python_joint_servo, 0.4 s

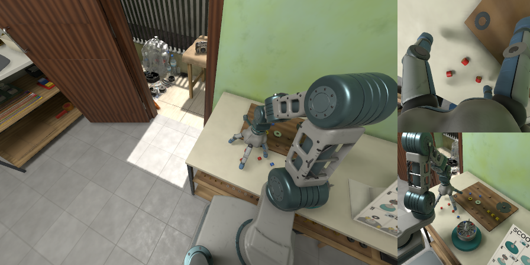R joints 4 -34 12 139 0 29 122, 450 117 849, 0 0 -100, -4 -100 0, 160, tips 0 -93 157, 122 0 140, 0 93 158, -120 0 142. Torso joints 582. Base. Camera 5 193 1542, 51 23 -83, 41 -91 0
arm.servo_j([0.068, -0.589, 0.204, 2.431, 0.001, 0.510, 2.127])
arm.gripper.move(0.160)
arm.move_thumb(0.000, -0.093, 0.157)
arm.move_index(0.122, 0.000, 0.140)
arm.move_middle(0.000, 0.093, 0.158)
arm.move_ring(-0.120, 0.000, 0.142)
torso.move(0.582)
base.move(0.000, 0.000, 0.000)

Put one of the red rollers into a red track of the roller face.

arm.gripper.move(0.144)
arm.move_thumb(0.000, -0.080, 0.158)
arm.move_index(0.125, 0.000, 0.138)
arm.move_middle(0.000, 0.082, 0.157)
arm.move_ring(-0.124, 0.000, 0.138)
